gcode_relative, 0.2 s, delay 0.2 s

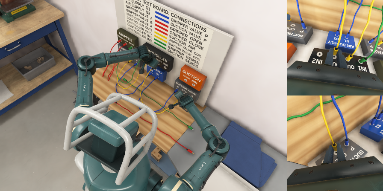R 623 80 81, 51 43 -75, 2 86 51, 12. L 631 304 211, 49 -1 -87, 3 100 1, 13. Base. Camera -76 -231 1105, 44 39 -81, 65 -76 -1

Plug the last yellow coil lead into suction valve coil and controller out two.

T1 G91 G1 X5.4 Y-0.4 Z-0.3 A0.0 B0.0 C0.0 S0.0
T2 G91 G1 X5.6 Y-0.2 Z0.0 A0.0 B0.0 C0.0 S0.0
